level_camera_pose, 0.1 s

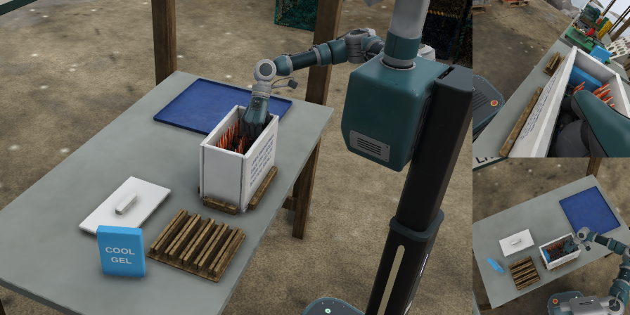R 120 917 1386, 14 99 -4, -41 2 -91, 14, tips 15 26 124, 15 67 125, 7 43 74, -10 40 66, -22 39 60. Base. Camera 1063, 2 58 81, 100 -4 0
R530729596514599496459502409014t500500500i500500500m500500500r500500500l500500500 B500500500

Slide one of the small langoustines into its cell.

R531729596514599496459502409014r500500501
